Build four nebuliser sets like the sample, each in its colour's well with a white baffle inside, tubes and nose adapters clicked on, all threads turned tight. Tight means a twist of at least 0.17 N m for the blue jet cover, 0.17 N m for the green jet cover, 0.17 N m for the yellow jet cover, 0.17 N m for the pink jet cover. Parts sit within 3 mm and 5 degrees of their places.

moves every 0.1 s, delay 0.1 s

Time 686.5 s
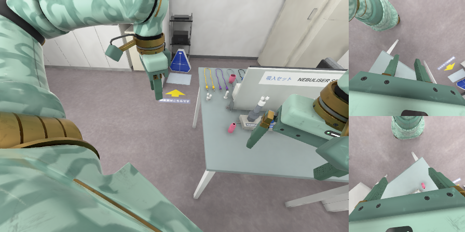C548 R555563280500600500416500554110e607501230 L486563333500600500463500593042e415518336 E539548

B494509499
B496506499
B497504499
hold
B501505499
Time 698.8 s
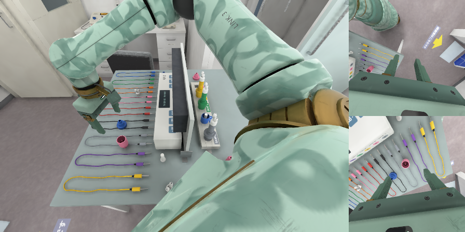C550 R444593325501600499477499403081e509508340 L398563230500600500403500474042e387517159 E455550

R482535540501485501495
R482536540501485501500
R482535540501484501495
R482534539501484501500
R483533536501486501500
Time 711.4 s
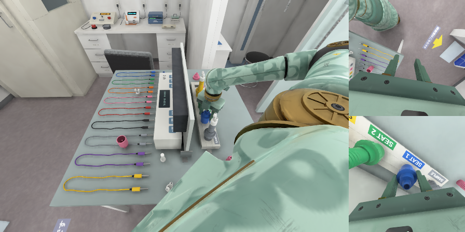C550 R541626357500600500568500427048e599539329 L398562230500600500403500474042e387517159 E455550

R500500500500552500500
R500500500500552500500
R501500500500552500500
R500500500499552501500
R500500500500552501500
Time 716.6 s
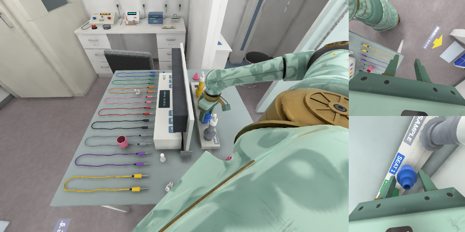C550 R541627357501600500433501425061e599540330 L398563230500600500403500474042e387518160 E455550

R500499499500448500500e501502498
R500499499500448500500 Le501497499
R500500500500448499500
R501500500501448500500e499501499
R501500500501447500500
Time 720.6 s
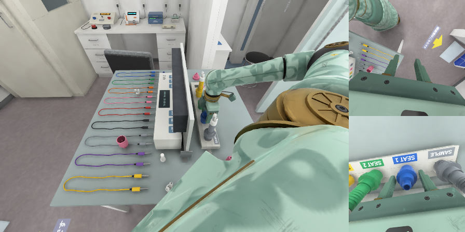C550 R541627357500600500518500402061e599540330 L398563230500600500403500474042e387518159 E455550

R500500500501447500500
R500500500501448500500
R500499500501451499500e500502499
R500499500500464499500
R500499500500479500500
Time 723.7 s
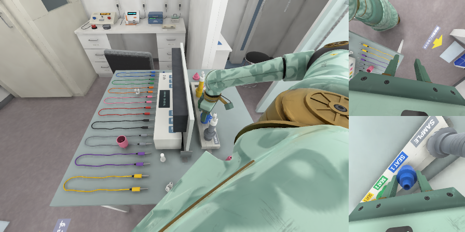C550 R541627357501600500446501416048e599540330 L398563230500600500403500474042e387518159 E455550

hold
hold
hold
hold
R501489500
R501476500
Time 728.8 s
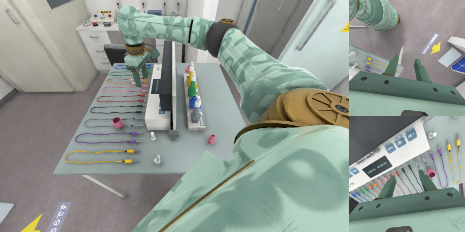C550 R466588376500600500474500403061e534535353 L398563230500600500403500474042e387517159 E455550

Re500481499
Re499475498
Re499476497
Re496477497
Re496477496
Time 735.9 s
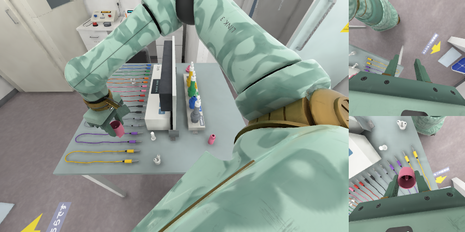C550 R449598320500600500474500404041e510511342 L398563230500600500403500474042e387517159 E455550

hold
R500497499 L501497500
R500489499e504499502 L501490499e499496500
R501480499e506494503 L501481499e499490500
R501475500e506489502 L501475499e500484500
R501477500e505488500 L501476500e500482501
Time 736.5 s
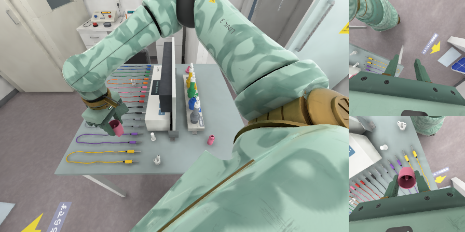C550 R449597320500600500474500404041e511513343 L398562231500600500403500474042e387519160 E455550

R500480500e504490500 L500480500e500484501
R499487500e503495501 L499487501
Re502502502
R501500500 Le499503501
L501500500
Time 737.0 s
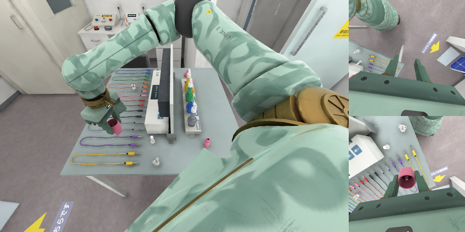C550 R446598322500600500474500404041e510519345 L395563233500600500403500474042e385521163 E455550

hold
hold
B499499501
B494497503
B487494507
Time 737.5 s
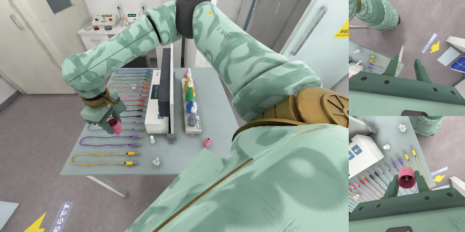C550 R447598322500600500474500404041e511519346 L396563233500600500404500474042e385522163 E455550

B479490512
B471485517
B464482521
B458479525
B453476528
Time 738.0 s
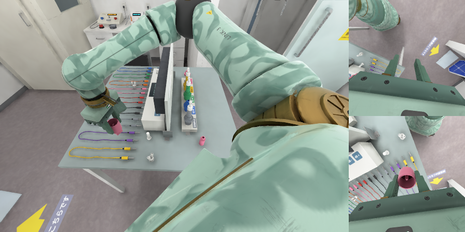C550 R447598322500600500474500404041e511519345 L396563233500600500403500474042e385522163 E455550

B448473530
B445471532
B443470533
B442470534
B442470534
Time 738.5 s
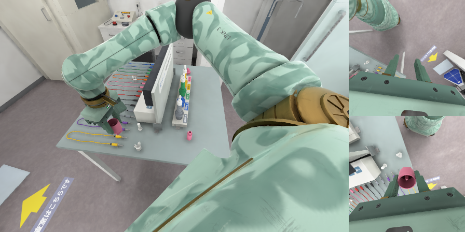C550 R447598322500600500474500404041e510519346 L396563233500600500403500474042e384522163 E455550

B443470533
B445471532
B449474530
B453476527
B459479524
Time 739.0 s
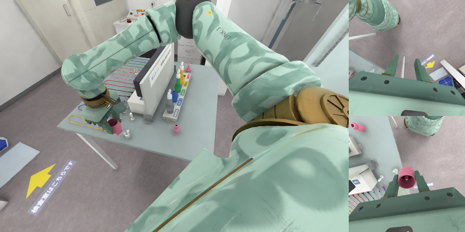C550 R446598322500600500474500404041e510519346 L396563233500600501404500474042e384522163 E455550

B465482521
B472486517
B479490512
B487494507
B494497503
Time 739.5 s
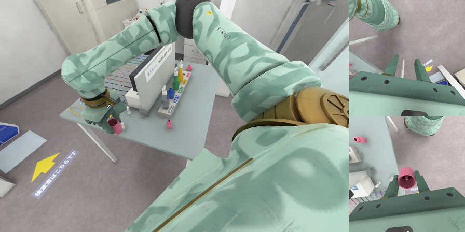C550 R446598322500600500474500404041e510519346 L396563233500600501404500474042e384522163 E455550

B496496503
B492491506
B486484511
B481477515
B477472519
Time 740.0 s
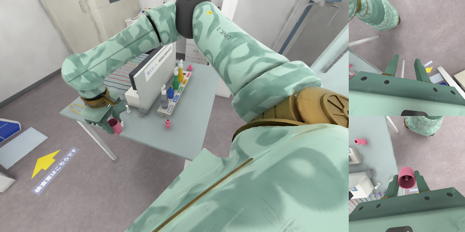C550 R447598322501600500474500404041e512519345 L396563233501600500403501474042e386522163 E455550

B473467522
B470464525
B468461527
B467460528
B466459528
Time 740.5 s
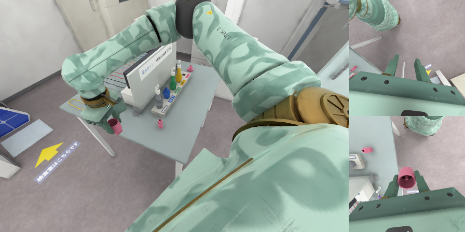C550 R447598322500600500474500404041e511519346 L396563233500600500403500474042e385522163 E455550

B467460527
B468461526
B471465524
B474469522
B478474518
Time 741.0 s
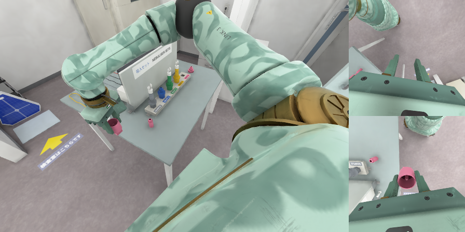C550 R446598322500600500474500404041e510519345 L396563233500600500404500474042e384522163 E455550

B482479514
B488485510
R499500500 B494492505
B497496502
B498495503
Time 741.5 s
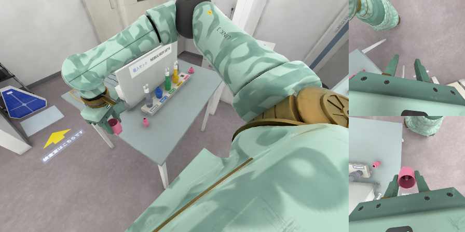C550 R446598322500600500474500404041e510519346 L396563233500600500404500474042e384522163 E455550

B496488507
B493481510
B490474513
B489469516
B487463519
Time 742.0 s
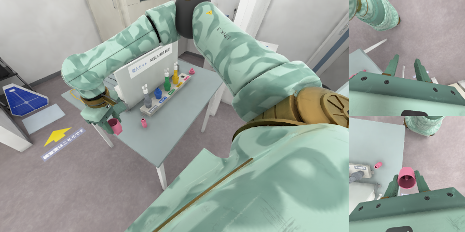C550 R447598322500600500474500404041e511519345 L396563233500600500403500474042e385522163 E455550

B486459522
B484455524
B483452525
B482449526
B483448527
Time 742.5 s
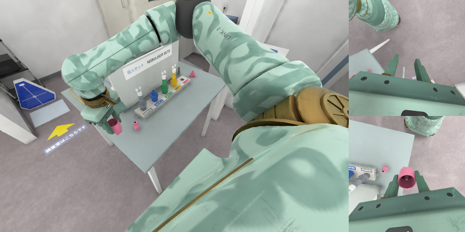C550 R447598322500600500474500404041e511519346 L396563233500600500403500474042e385522163 E455550

B482448527
B482448526
B482449526
B484451525
B485455524
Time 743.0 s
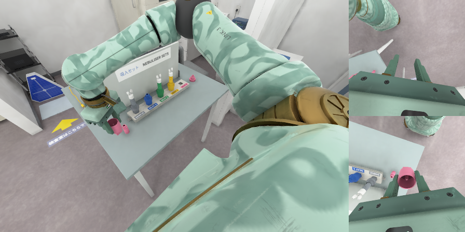C550 R447598322500600500474500404041e510519346 L396563233500600500403500474042e384522163 E455550

B486459522
B487464519
B488468516
B490474513
B493481510
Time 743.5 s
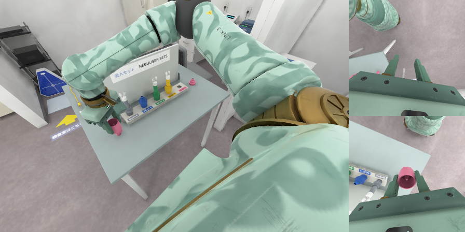C550 R446598322500600500474500404041e510519345 L396563233500600500404500474042e384522163 E455550

B496488507
B498494503
B500495502
B502490505
B505481511
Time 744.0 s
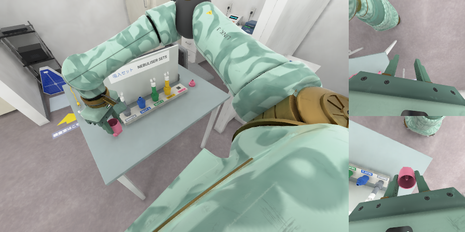C550 R447598322500600500474500404041e511519346 L396563233500600500404500474042e385522163 E455550

B508472515
B510463519
B512456524
B514449528
B516444531
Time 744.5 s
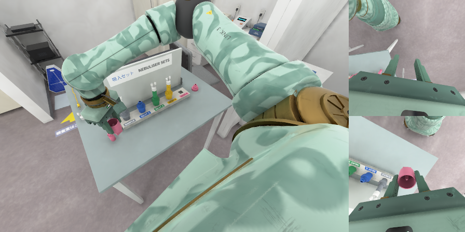C550 R447598322500600500474500404041e511519346 L396563233500600501403500474042e385522163 E455550

B517439533
B519435535
B520432537
B520430538
B520429538
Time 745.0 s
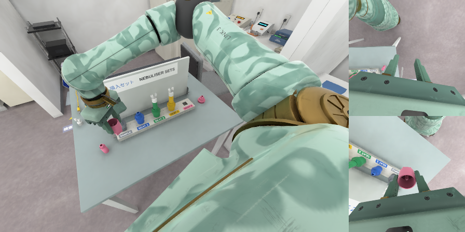C550 R447598322500600500474500404041e510519346 L396563233500600501404500474042e384522163 E455550

B520430538
B520432537
B518435535
L499500499 B517439533
B516444531
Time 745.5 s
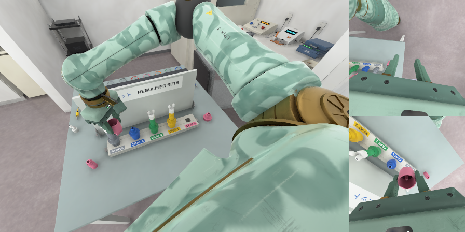C550 R446598322500600500474500404041e510519345 L396563233500600500404500474042e384522163 E455550

B514450527
B512457523
B509465519
B507473515
B505481510
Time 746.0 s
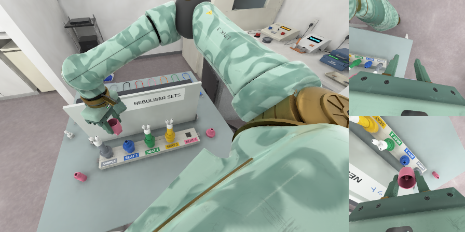C550 R446598322500600500474500404041e510519345 L396563233500600500404500474042e384522162 E455550

B503490505
hold
hold
hold
hold
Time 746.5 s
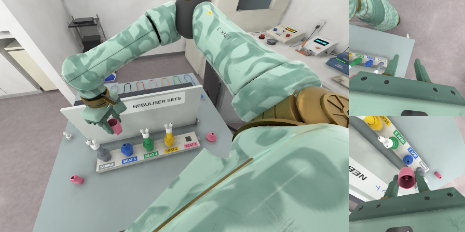C550 R447598322500600500474500404041e511519346 L396563233500600500403500474042e385522163 E455550

hold
hold
hold
R501498499
R504493500500499500500
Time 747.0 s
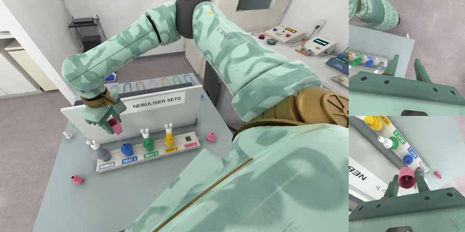C550 R447598322500600500474500404041e511519346 L396563233500600500404500474042e385522163 E455550

R509488501500498500500
R524489503500495500500
R539492504500491500500
R550496505500489500500
R553496506500488499500
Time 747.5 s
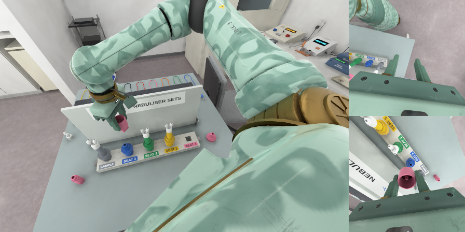C550 R456594323500600500481500402041e520517348 L396563233500600500403500474042e385522163 E455550

R555497506500488499500
R554497506500488499500
R555497506500488499500
R555499507500488499500
R554503510500489499500
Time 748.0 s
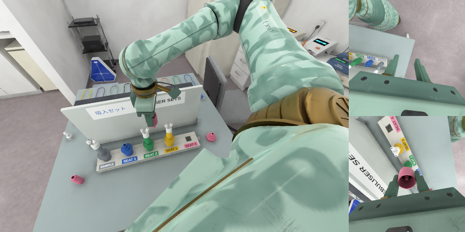C550 R483592326499600500502500400041e548519352 L396563233500600500403500474042e385522163 E455550

R551509513500489499500
R544520517500489499500
R537531518500490499500
R529541517501489499500
R523546513501487499500
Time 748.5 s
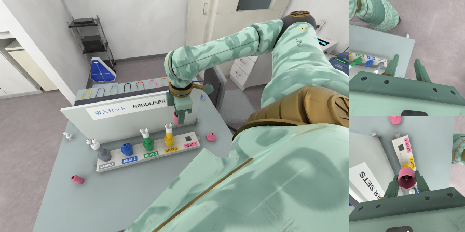C550 R507599333500600499521499402041e577531346 L396563233500600500403500474042e384522163 E455550

R518549510500486500500
R516550508500486500500
R515550507501487501500
R513548506501488501500
R509539503500492501500
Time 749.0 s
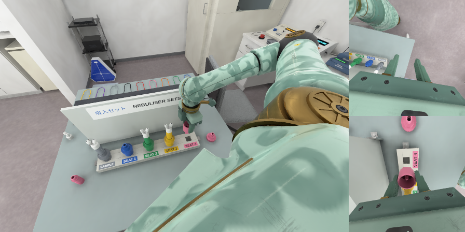C550 R517625338500600500544499410041e582539343 L396563233500600500404500474042e384522163 E455550

R504529501e494512502
R501516500501499500500e495508502
R500506500
R499500500
hold
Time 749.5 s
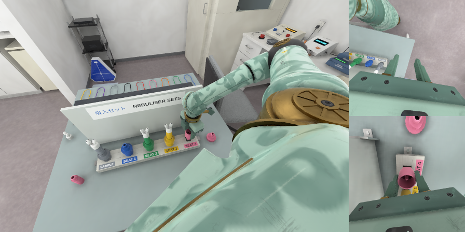C550 R520638339500600500551500414041e579543344 L396563233500600500403500474042e384522163 E455550

hold
R500500500
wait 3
R501501499499498500500
R501504499499497501500
R501509499
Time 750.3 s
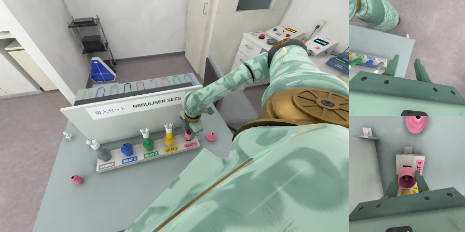C550 R520638338500600500552500415041e579543345 L396563233500600500403500474042e384522163 E455550

R500513500500499500500
R500513500500499500500
R500510499
R500505500
R500502500
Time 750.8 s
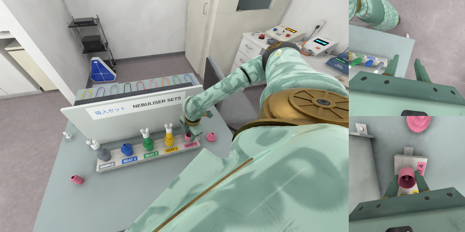C550 R520644338500600499554500416041e577545345 L396563233500600500403500474042e385522163 E455550

hold
hold
R500500500500500500515
hold
hold
hold
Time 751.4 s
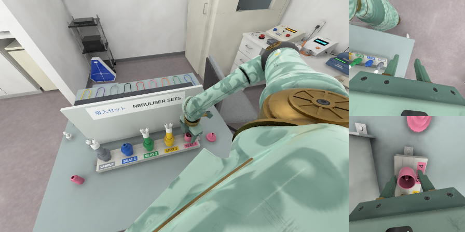C550 R520644338500600499554499416056e577545346 L396563233500600500403500474042e384522163 E455550

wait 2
R501489500
R502477500
R509464503500498500500
R520457508500497500496
R533461514500495500500
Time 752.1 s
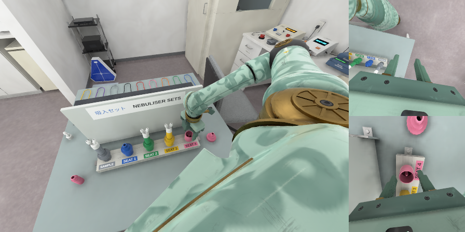C550 R521636339500600499555500416056e582543343 L396563233500600500403500474042e385522163 E455550

R543470518500493500500
R548476522500493500500
R548478526500494500496
R544483533500497499500e523500471
R538488540501500499500e511502485
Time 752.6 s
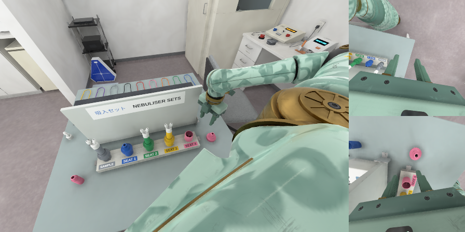C550 R542620348499600499563500422048e604539323 L396563233500600500403500474042e384522163 E455550

R523497548501504499500e496501505
R509505554500507499500e482500522
R494512556500508500500
R484515554501507500500
R477519550
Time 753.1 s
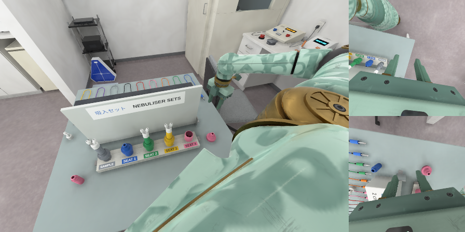C550 R551620373499600498557499418048e601539327 L396563233500600500403500474042e384522163 E455550

R471520546
R467521542501499500500
R466522537501498500500
R474524525501498500500
R485524513e470508512
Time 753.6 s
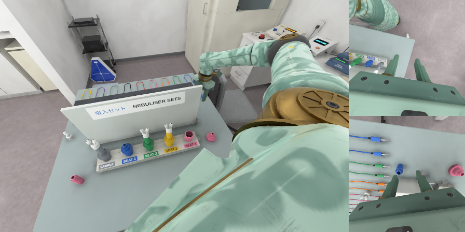C550 R538630396499600499556499417048e577541346 L396563233500600500404500474042e385522163 E455550

R494517505
R498507502
R500503500
hold
hold
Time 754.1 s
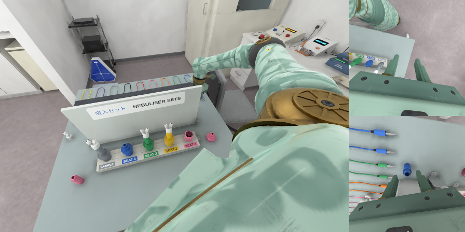C550 R534637400500600499557500418048e568544349 L396563233500600500403500474042e384522163 E455550

hold
hold
R500506498501500500497
R500514498501500499491
R500524498
